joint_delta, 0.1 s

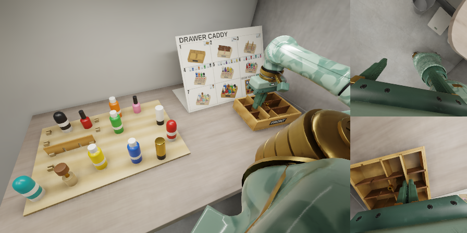R joints 119 121 -101 98 121 -117 -127, 223 -662 888, 0 0 -100, 59 81 0, 3. L joints 148 76 -121 134 144 -114 83, 363 317 997, 0 1 -100, -18 -98 -1, 110. Torso joints 243. Base. Head -52 42. Camera 159 -66 1284, 46 -58 -67, -78 -62 0

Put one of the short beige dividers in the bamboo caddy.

R510503473498476529484497 B500500500
